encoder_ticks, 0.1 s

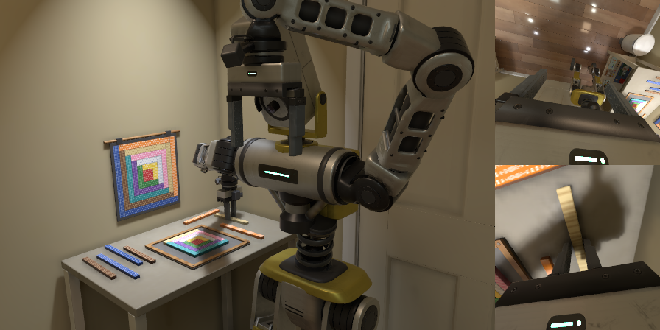R joints 111 116 93 39 -102 -69 -67, -319 -621 20, 0 0 -100, -100 -7 0, 25. L joints 159 31 -124 86 -36 106 -137, 359 184 510, 0 0 -100, 0 -100 0, 110. Torso joints 470. Base. Camera 851 624 628, -70 -68 -22, -69 72 -3
3315,3366,3108,2494,886,1268,1289,25,3863,2405,634,3021,1640,3249,494,110,470,0,0,2048

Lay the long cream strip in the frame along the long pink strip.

3315,3365,3108,2494,886,1268,1289,0,3863,2405,634,3021,1640,3249,494,110,470,0,0,2048
